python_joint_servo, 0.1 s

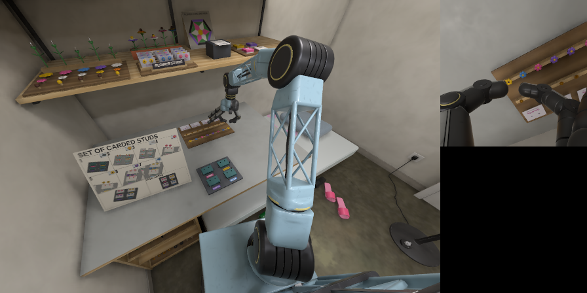R joints 20 36 24 87 -13 59 -69, 793 -39 892, 1 5 -100, 27 96 5, 15, tips 0 -20 158, 30 123 158, 0 18 160, -30 124 157. Torso joints 344. Base. Camera 18 186 1496, 67 -15 -72, -22 -98 0
arm.servo_j([0.351, 0.628, 0.412, 1.526, -0.219, 1.026, -1.200])
arm.gripper.move(0.015)
arm.move_thumb(0.000, -0.020, 0.158)
arm.move_index(0.030, 0.123, 0.158)
arm.move_middle(0.000, 0.018, 0.160)
arm.move_ring(-0.030, 0.124, 0.157)
torso.move(0.344)
base.move(0.000, 0.000, 0.000)

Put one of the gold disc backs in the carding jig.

arm.servo_j([0.352, 0.638, 0.419, 1.516, -0.226, 1.031, -1.229])
arm.move_index(0.030, 0.125, 0.157)
arm.move_ring(-0.030, 0.125, 0.157)
